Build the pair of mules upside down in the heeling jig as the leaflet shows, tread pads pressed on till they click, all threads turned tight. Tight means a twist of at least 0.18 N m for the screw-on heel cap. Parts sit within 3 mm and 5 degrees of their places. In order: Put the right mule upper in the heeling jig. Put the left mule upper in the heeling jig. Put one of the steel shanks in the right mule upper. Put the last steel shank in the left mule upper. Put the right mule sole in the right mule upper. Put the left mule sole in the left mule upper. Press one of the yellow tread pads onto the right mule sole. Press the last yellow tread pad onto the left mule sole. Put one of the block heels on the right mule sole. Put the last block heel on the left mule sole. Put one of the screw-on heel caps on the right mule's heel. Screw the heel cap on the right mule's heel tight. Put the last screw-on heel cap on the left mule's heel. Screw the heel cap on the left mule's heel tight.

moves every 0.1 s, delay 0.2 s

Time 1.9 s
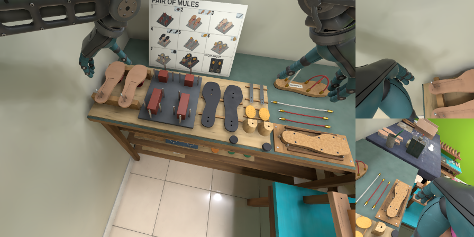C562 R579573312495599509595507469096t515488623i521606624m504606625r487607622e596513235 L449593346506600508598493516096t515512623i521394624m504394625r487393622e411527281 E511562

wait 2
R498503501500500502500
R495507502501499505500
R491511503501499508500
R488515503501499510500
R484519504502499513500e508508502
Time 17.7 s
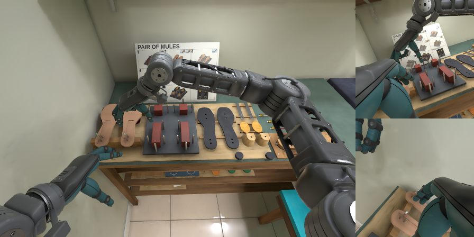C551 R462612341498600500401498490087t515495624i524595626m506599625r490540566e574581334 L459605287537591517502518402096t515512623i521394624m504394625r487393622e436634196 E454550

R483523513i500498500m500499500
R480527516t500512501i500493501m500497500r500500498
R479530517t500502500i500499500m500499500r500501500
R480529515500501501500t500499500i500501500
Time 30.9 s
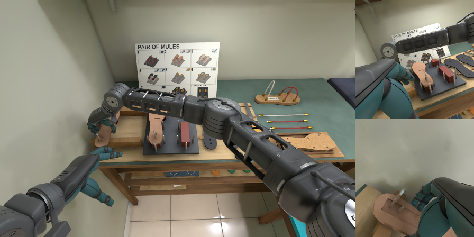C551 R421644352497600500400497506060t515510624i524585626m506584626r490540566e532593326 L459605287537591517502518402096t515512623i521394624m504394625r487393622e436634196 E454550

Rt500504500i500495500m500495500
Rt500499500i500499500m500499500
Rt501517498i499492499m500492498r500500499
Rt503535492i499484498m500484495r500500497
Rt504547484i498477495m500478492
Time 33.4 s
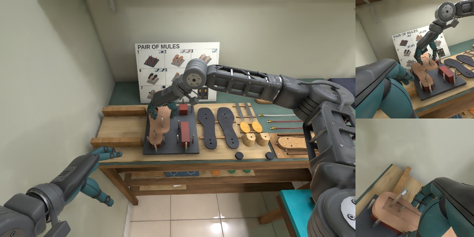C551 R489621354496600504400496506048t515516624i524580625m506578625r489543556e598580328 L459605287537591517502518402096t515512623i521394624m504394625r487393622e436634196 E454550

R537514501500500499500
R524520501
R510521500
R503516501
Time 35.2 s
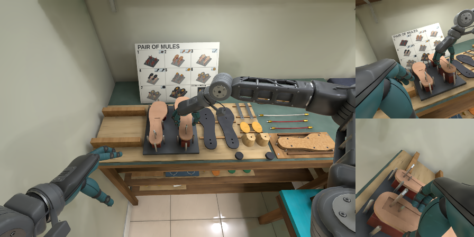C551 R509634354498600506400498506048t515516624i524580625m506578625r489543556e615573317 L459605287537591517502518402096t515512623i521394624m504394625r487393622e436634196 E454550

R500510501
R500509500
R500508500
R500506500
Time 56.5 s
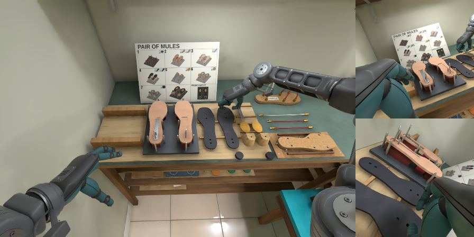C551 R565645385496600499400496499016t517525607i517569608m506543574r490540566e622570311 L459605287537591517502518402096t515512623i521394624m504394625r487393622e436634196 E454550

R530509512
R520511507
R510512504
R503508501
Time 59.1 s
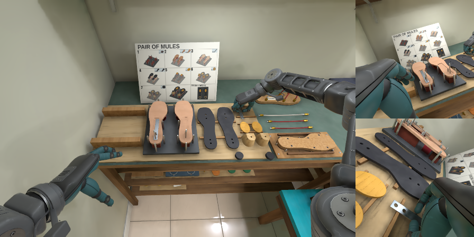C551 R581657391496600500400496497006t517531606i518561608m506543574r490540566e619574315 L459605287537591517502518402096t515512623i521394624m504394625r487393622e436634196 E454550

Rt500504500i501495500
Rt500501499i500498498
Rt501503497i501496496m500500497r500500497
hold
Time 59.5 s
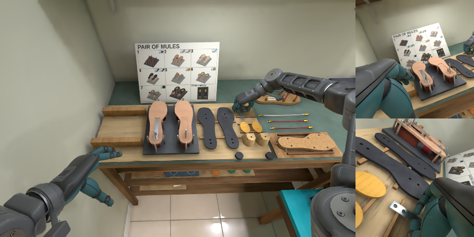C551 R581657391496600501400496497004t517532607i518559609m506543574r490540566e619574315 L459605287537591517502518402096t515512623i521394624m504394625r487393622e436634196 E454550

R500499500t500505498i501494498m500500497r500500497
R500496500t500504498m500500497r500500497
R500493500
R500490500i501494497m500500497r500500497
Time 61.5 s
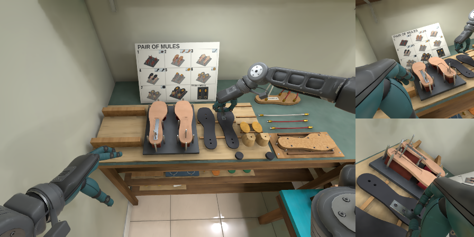C551 R549638374497600501400497497004t518532607i518559609m506544564r490542558e625567308 L459605287537591517502518402096t515512623i521394624m504394625r487393622e436634196 E454550

R454483476
R454483476
R455483477
R457485478
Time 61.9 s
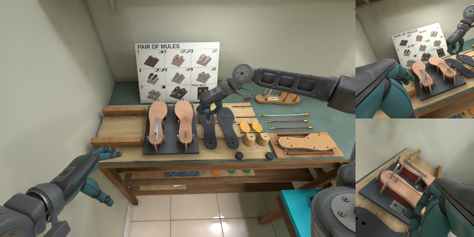C551 R530631364497600500400497497004t518532607i518559609m506544564r490542558e623568310 L459605287537591517502517402096t515512623i521394624m504394625r487393622e436634196 E454550

R463488481
R470492484
R480498489
R488503493
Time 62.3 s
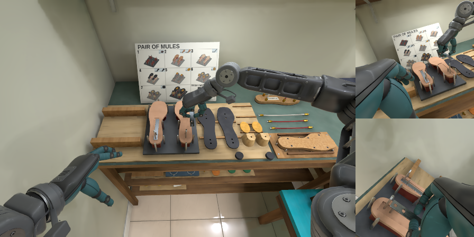C551 R513626355497600500400497497004t518532607i518559609m506544564r490542558e617572316 L459605287537591517502517402096t515512623i521394624m504394625r487393622e436634196 E454550

R495504497
Rt499504498r500501499
hold
R500500500500501500500
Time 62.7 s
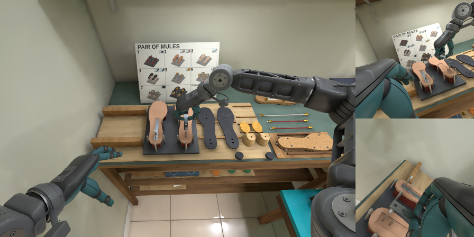C551 R508626353496600500400496497004t518532607i518559609m506544564r490542558e615574318 L459605287537591517502518402096t515512623i521394624m504394625r487393622e436634196 E454550

hold
hold
R500502500
R500504500501500499500
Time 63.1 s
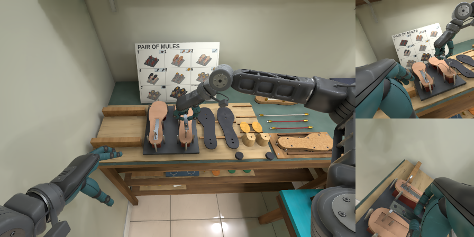C551 R508626353496600500400496498004t517532607i518559609m506544564r490543557e615574318 L459605287537591517502518402096t515512623i521394624m504394625r487393622e436634196 E454550

hold
hold
R500500500
hold
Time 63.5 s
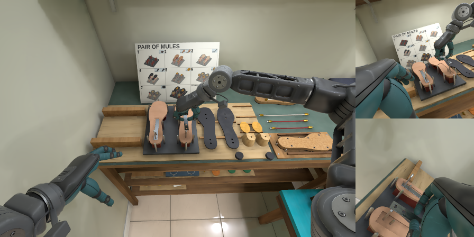C551 R508627353497600501400497498004t517532607i518559609m506544564r490543557e614574318 L459605287537591517502518402096t515512623i521394624m504394625r487393622e436634196 E454550

hold
R500502500500501500500
R500503500
R500504500500501499500
R500504500
R500504500
R501503500
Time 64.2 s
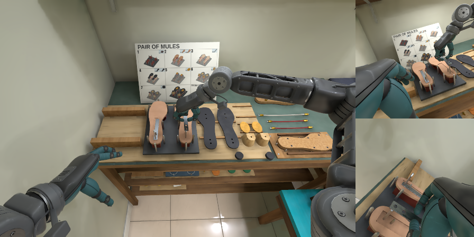C551 R508628353497600501400497499004t517532607i518559609m506544564r490543557e614574318 L459605287537591517502518402096t515512623i521394624m504394625r487393622e436634196 E454550

R501502500
R500501500
hold
hold
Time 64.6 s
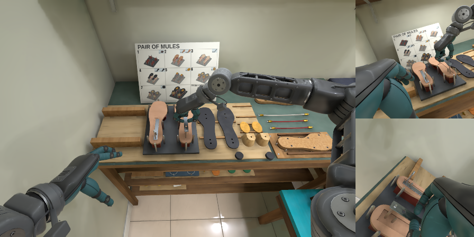C551 R508630353498600501400498499004t517532607i518559609m506544564r490543557e614574318 L459605287537591517502518402096t515512623i521394624m504394625r487393622e436634196 E454550

R500504500501500501500
R501509500
R501512500501500501500
R500512500
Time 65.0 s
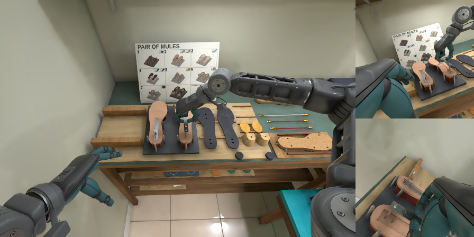C551 R508631353498600502400498499004t517532607i518559609m506544564r490543557e614574318 L459605287537591517502518402096t515512623i521394624m504394625r487393622e436634196 E454550

R500511500
R500511500
hold
R500502500
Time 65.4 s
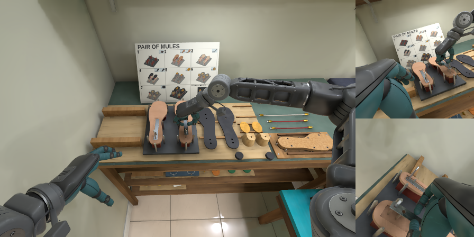C551 R508636353497600502400497499004t517532607i518559609m506544564r490543557e614574318 L459605287537591517502518402096t515512623i521394624m504394625r487393622e436634196 E454550

R500500500
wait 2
R500502500
R500503500
R500504500
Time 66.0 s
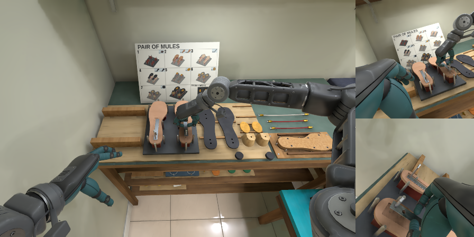C551 R508637353497600503400497499004t517532607i518559609m506544564r490543557e614575318 L459605287537591517502518402096t515512623i521394624m504394625r487393622e436634196 E454550

R500505500
R500506500
R500507500
R500507500
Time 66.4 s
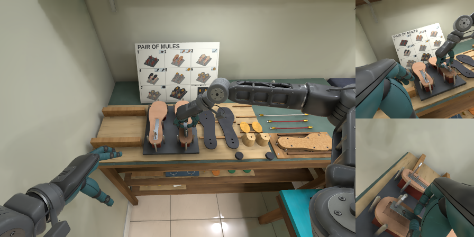C551 R508639353497600502400497499004t517532607i518559609m506544564r490543557e614575318 L459605287537591517502518402096t515512623i521394624m504394625r487393622e436634196 E454550

R500506500
R500504500
hold
hold
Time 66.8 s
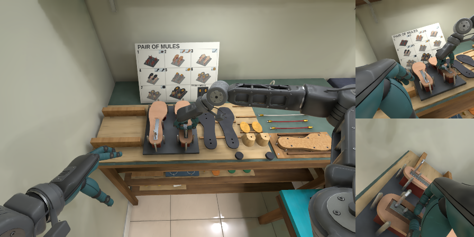C551 R508642353497600502400497499004t517532607i518559609m506544564r490543557e614576319 L459605287537591517502518402096t515512623i521394624m504394625r487393622e436634196 E454550

hold
Rt500502499i501497498
Rt501500500i500499500
Rt500498500i500502500
Rt499495500i499505500
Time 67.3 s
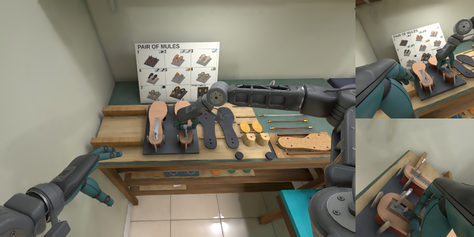C551 R508642353497600503400497499004t517532607i518559609m506544564r490543557e614576319 L459605287537591517502518402096t515512623i521394624m504394625r487393622e436634196 E454550

Rt499491500i499511499m500500502r500499502
Rt500495500i499508499m500499506r500499505
Rt500498499m500499507r500499505
Rm500500506r500499505
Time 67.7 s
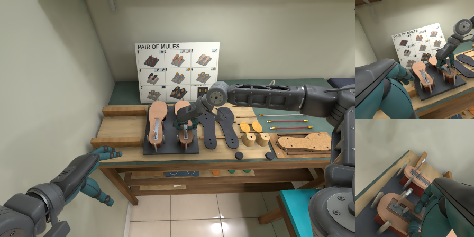C551 R508642353497600503400497499012t517527607i518564609m506544565r490543557e614576319 L459605287537591517502518402096t515512623i521394624m504394625r487393622e436634196 E454550

Rm500500504r500499504
Rm500500503r500499503
Rr500499502
R500499500
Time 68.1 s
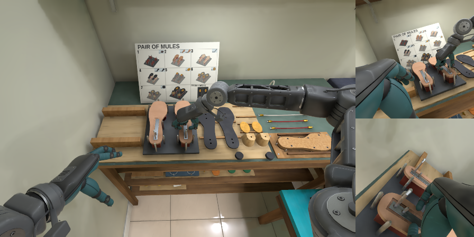C551 R508642353497600503400497499016t517525606i517568608m506544572r490541564e614576319 L459605287537591517502518402096t515512623i521394624m504394625r487393622e436634196 E454550

R500497500
R500493500
R500488500
R500481501
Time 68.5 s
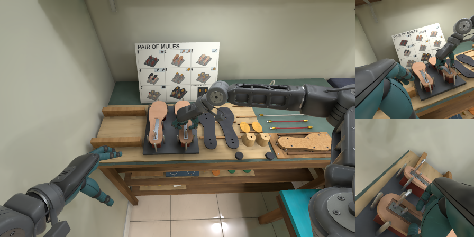C551 R508642353497600503400497499015t517525606i517568608m506543574r490540566e614576319 L459605287537591517502518402096t515512623i521394624m504394625r487393622e436634196 E454550

R500478501
R500480500
R500485500
hold
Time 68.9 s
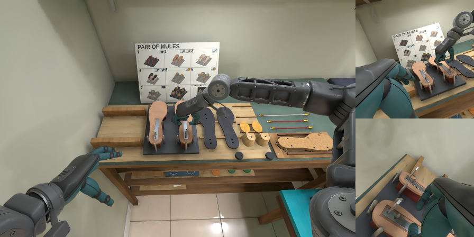C551 R508634353497600503400497499015t517525606i517568608m506543574r490540566e614574318 L459605287537591517502518402096t515512623i521394624m504394625r487393622e436634196 E454550

hold
hold
hold
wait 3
Rt501500501i500501502m500500501
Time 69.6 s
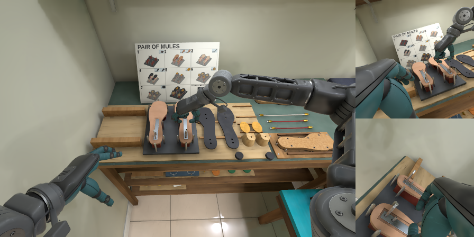C551 R508631353497600503400497499015t517525606i517568608m506543574r490540566e615574318 L459605287537591517502518402096t515512623i521394624m504394625r487393622e436634196 E454550

Rt501494509i500508511m499501512
Rt501481517i501522517m498515535
Rt499470515i504531513m499537546
Rt498470508i506524506m501557537
Rt499481501i506511500m502543518
Rt499492499i503506499m501527502
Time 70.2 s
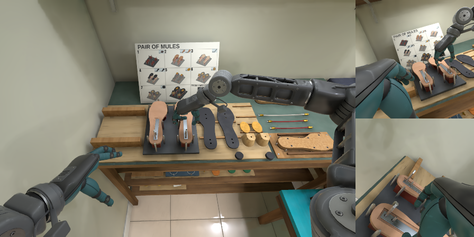C551 R508631353497600503400497499038t518514620i517585623m505549599r490540566e615574318 L459605287537591517502518402096t515512623i521394624m504394625r487393622e436634196 E454550

Rt499497499m500512499
hold
hold
hold
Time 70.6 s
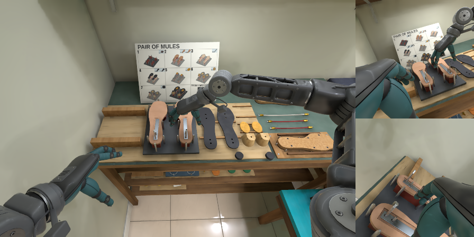C551 R508631353497600503400497499096t516489623i523605625m506601626r490540566e615574318 L459605287537591517502518402096t515512623i521394624m504394625r487393622e436634196 E454550

R505500501t500516501i500488501m500488500
R511500502
R521503502500499500500t500514501i500487501m500489500
R530506503499498500500i501496500m500490500
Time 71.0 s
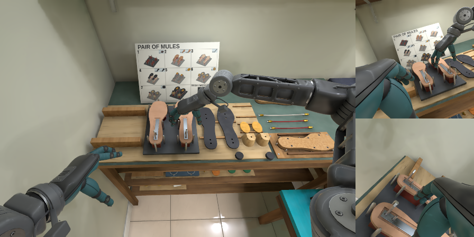C551 R510631353497600503400497499088t515496624i523599626m506600626r490540566e615573317 L459605287537591517502518402096t515512623i521394624m504394625r487393622e436634196 E454550

R539509505499497500500t500504500i500495500m500495500e520489483
R547511507499497500500m500495500e521491479
R552512507499497500500i500496500e521490477
R555514507499497499500t500503500i500499500m500497500e518488478
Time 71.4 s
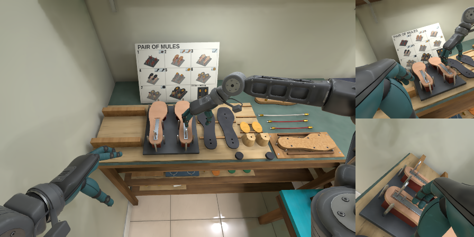C551 R523634355497600502400497496069t515506625i524590626m506589626r490540566e621569312 L459605287537591517502518402096t515512623i521394624m504394625r487393622e436634196 E454550

R553514507499497500500t500507500i500497500m500496499r500500498
R551514507499497500500t500499500i500499500m500499500r500500501
R544512505m500501500r500500501
R535511504499498499500
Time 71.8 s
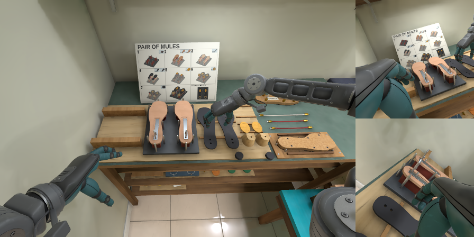C551 R546640358496600500400496492060t515511624i523587626m506585625r490540565e629565303 L459605287537591517502518402096t515512623i521394624m504394625r487393622e436634196 E454550

R524511503
R514511502
R506507501
hold
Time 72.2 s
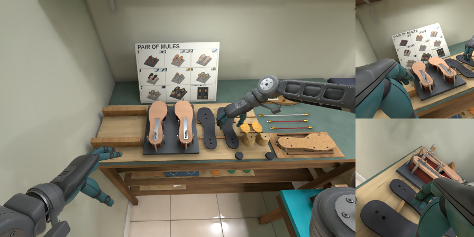C551 R559645359497600500401497490065t515507624i523587626m506587625r490540566e632563299 L459605287537591517502518402096t515512623i521394624m504394625r487393622e436634196 E454550

R500500500500499500500
hold
hold
R499505500
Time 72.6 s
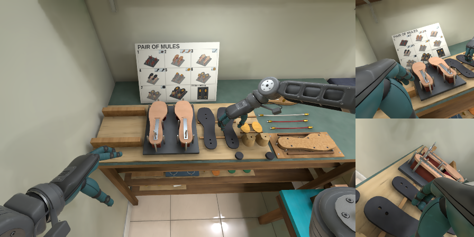C551 R560646359497600499401497489065t515507624i523587626m506587625r490540566e632564299 L459605287537591517502518402096t515512623i521394624m504394625r487393622e436634196 E454550

R499511499
R499514499
R500514500
R500511500
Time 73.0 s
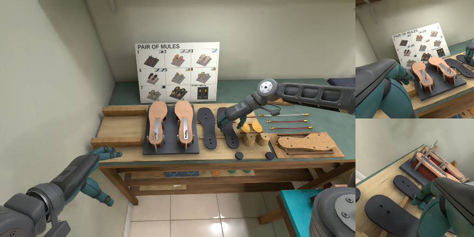C551 R560649359497600499401497489065t515507624i523587626m506587625r490540566e632564299 L459605287537591517502518402096t515512623i521394624m504394625r487393622e436634196 E454550

R500509500
R500506500
R500504500
hold
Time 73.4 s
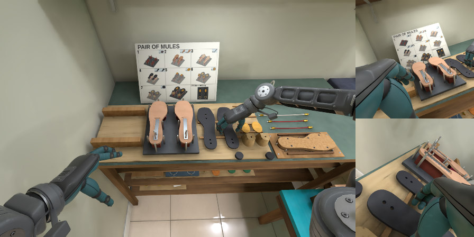C551 R560653359497600499401497489065t515507624i523587626m506587625r490540566e631565301 L459605287537591517502518402096t515512623i521394624m504394625r487393622e436634196 E454550

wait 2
Rt500505500i500496500m500495500
hold
Rt500505500i500496500m500495500
Rt500504500i500496500m500495500
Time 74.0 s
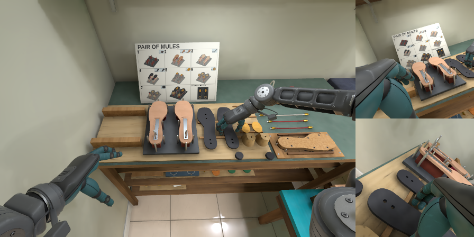C551 R560654359497600499401497489063t515507624i523586626m506586625r490540566e630565301 L459605287537591517502518402096t515512623i521394624m504394625r487393622e436634196 E454550

Rt500504500i500495500m500495500
Rt499504500i500495500m500495500
Rt500499500i500495500m501500500
Rt501516498i500493499m500493498r500500499
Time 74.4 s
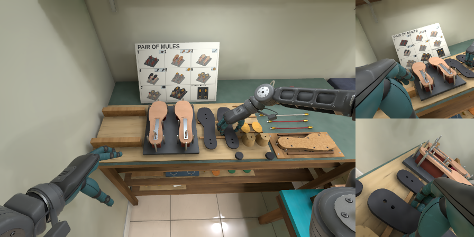C551 R560654359497600499401497489052t515513624i523580626m506580625r490540566e630565301 L459605287537591517502518402096t515512623i521394624m504394625r487393622e436634196 E454550

Rt503534492i499485497m500485495r500500497
Rt505548484i498479495m499478493
R500498500t504546484i498478495r500500497
R500494500t504546483i498475494m499476492r500500497
